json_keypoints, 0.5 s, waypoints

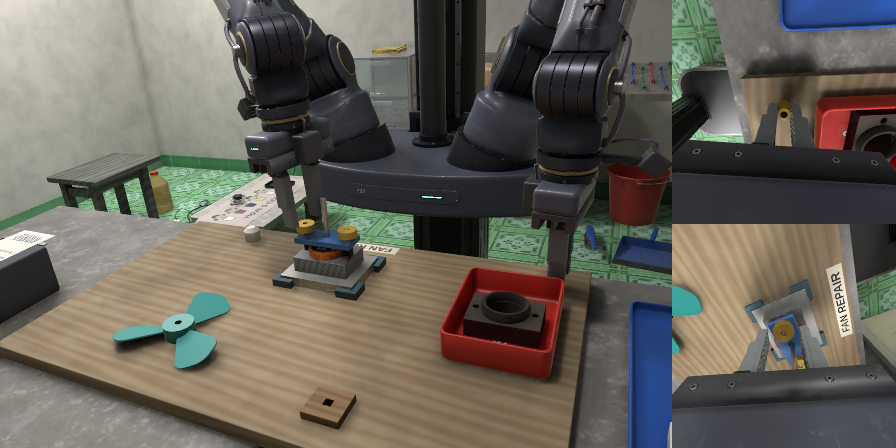R 457 -34 109, 1 8 -100, -95 30 2, 36. L 399 292 45, 0 0 -100, 99 -12 0, 15. Base. Camera 1042 335 386, -80 -44 -40, -44 89 -9
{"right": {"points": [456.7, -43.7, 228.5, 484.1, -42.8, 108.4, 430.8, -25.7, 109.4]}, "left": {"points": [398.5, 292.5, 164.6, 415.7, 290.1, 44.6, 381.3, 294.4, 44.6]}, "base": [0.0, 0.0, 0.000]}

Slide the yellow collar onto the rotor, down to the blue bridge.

{"right": {"points": [457.5, -43.1, 217.1, 475.6, -12.3, 99.2, 440.3, -55.5, 95.7]}, "left": {"points": [398.6, 292.5, 164.8, 408.5, 291.0, 44.8, 388.7, 293.5, 44.8]}, "base": [-0.1, -0.1, 0.000]}
